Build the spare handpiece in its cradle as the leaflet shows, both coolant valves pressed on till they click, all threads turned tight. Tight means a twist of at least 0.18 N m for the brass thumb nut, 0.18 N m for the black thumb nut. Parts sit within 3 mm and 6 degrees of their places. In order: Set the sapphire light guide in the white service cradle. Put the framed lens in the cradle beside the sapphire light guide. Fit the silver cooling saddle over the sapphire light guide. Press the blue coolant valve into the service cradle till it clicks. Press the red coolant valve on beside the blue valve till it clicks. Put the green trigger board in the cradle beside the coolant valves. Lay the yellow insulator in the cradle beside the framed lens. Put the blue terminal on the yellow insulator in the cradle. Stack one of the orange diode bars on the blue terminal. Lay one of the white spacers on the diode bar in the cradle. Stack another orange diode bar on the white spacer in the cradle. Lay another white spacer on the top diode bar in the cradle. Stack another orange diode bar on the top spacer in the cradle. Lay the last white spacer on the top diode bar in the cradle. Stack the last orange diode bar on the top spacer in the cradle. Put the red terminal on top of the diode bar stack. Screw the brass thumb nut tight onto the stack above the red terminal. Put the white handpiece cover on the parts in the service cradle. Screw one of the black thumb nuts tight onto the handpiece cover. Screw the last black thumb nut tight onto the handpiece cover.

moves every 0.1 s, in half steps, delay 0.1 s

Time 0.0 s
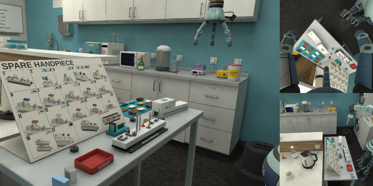C512 R583496504500600500468500405142t500418647i571541647m429541647e610432421

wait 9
Rt500501500i499500500m501500500
R500498500t500512500i490494500m510494500
hold
R500498500t500511500i491495500m509495500
Rt500507499i491495499m509495499
Rt500506500i491495500m509495500
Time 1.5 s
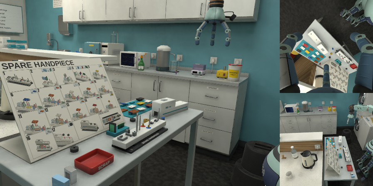C512 R583495504500600500468500405124t500430647i561535647m439535647e610432421

Rt500505500i491495500m509495500
Rt500506500i490494500m510494500
Rt500507500i490494500m510494500 B505499495
Rt500508500i490494500m510494500 B516495482
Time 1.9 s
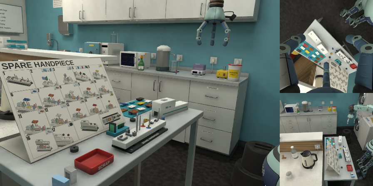C512 R583495504500600500468500405104t500437647i551529647m449529647e610432421

Rt500508500i490494500m510494500 B531490465
Rt500508500i490494500m510494500 B543485451
Rt500508500i490494500m510494500 B550482444
Rt500508500i489494500m511494500 B552481442
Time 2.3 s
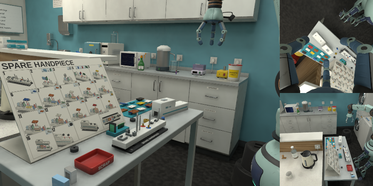C512 R583495514499600500460500409079t500447647i539522647m461522647e602432430

Rt500511500i489494500m511494500 B547483446
Rt500512500i489494500m511494500 B538487457
Rt500512500i489494500m511494500 B524492472
Rt500512500i495497500m505497500
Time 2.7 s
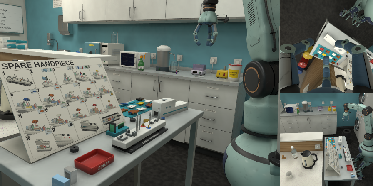C512 R584495534500600499446499416053t500459647i527516647m473516647e590432446

Rt500513500i495497500m505497500
Rt500513500i496498500m504498500
Rt500505498i492495497m508495497
Rt500516492i476486486m524486486
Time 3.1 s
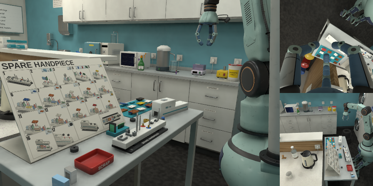C512 R586495534499600500444500417032t500474647i520512647m480512647e590432448

Rt500507497i492495496m508495496
Rt500516494i484491490m516491490
Rt500495505i512508507m489508507
Ri511507506m489507506
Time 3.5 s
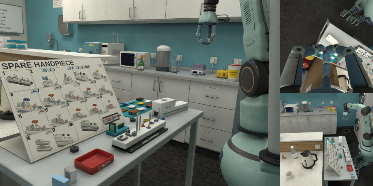C512 R585495535500600500444500417003t500486642i507503641m493503641e590432448

hold
R499500498t500492501i510506502m490506502
R493502490500498500500t500494500
R482506476500496500500
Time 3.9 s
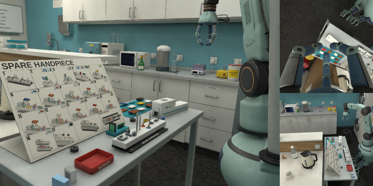C512 R585495535500600500444500417024t500479647i517510646m483510646e589432448

R467510455500492500500
R454512437500488500500
R444514421500484500500
R439516416500484500500
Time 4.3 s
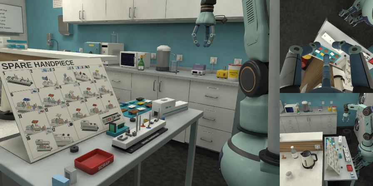C512 R579497526500600500449500414034t500475646i522512647m478512647e589430440

R436518413499484502500
R438518413499484502500
R438518413499484502500
R438518413498484501500
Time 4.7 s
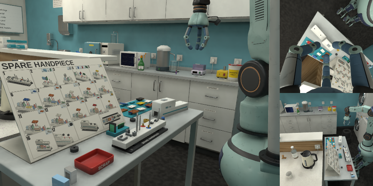C512 R567501509500600500458500409034t500475646i522513647m478513647e591428425

R437518415498484499500
R437518415500484500500
R436518413499484502500
R436518413497484503500
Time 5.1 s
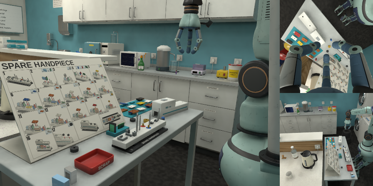C512 R551505488501600501472501404034t500475646i522513647m478513647e599428416

R435518414498484501500
R435518414498484501500
R434518412498484501500
R435518410498484501500
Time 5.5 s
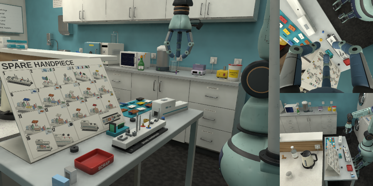C512 R538509469500600501483501401034t500475646i522513647m478513647e605428417

R435518414499484502500
R433518414499482502500
R434520412498482501500
R434518412498484501500
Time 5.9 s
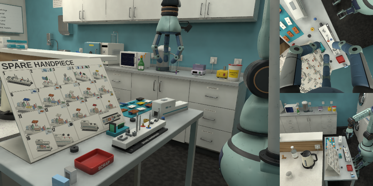C512 R524513450501600501496501400034t500475646i522513647m478513647e604428424

R435518410498484501500
R434520412498484501500
R434520412498484501500
R434518412498484501500
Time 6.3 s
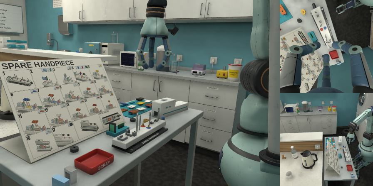C512 R510518431500600501509501400034t500475646i522513647m478513647e593428428

R434520412498484501500
R434520412498484501500
R434520412498484501500
R434520412499484502500
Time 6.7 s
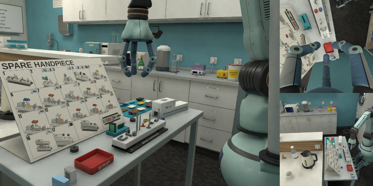C512 R497522412500600501521500402035t500475646i522513647m478513647e577431426

R434520412499484502500
R434520412498484501500
R434520412498484499500
R436520413498484499500
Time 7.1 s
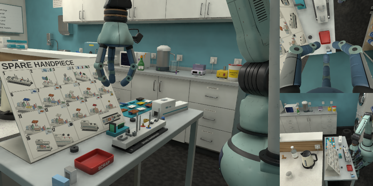C512 R483526393500600501533501405035t500475646i522513647m478513647e561436419

R436520413498484501500
R437522415499484502500
R439534417499484502500
R443550423499486502500
